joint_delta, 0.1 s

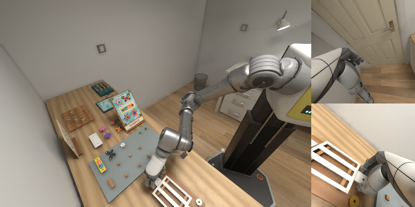R joints -20 42 11 116 26 -63 32, 420 -591 35, 3 -1 -100, 91 -41 3, 28, tips 15 29 134, 25 74 135, 7 74 135, -11 45 62. L joints 55 71 -15 121 73 -103 50, 593 356 474, 0 0 -100, -100 0 0, 104, tips 9 10 133, 25 -112 135, 7 -113 135, -11 -113 131. Torso joints 796. Base. Camera 654 -489 712, -73 -27 -63, -31 95 -4

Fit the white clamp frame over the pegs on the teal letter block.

R499506505508506492502486t502528490i498486496m499487495r500501499 B500500500
